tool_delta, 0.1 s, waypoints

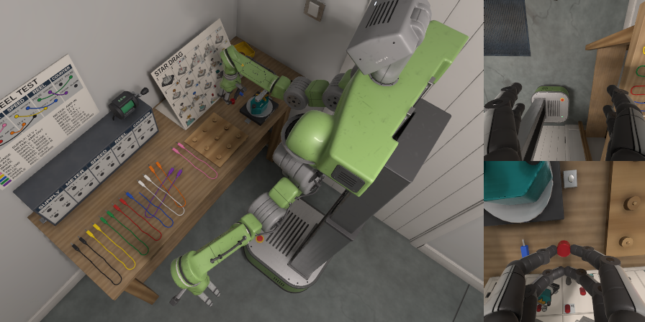R 0 1257 992, -1 100 0, -66 -1 -75, 16, tips 18 -17 146, 18 16 146, -18 6 143, -18 -6 143. L -95 1157 165, 0 100 1, -79 -1 62, 126, tips 18 74 147, 18 -74 147, -18 -74 147, -18 74 147. Base. Camera 1309, 4 88 47, 100 -4 0

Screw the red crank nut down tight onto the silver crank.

R517489463500500439486t500512496i500483493m500494497r500506497 L500500500501500501500 B501500500
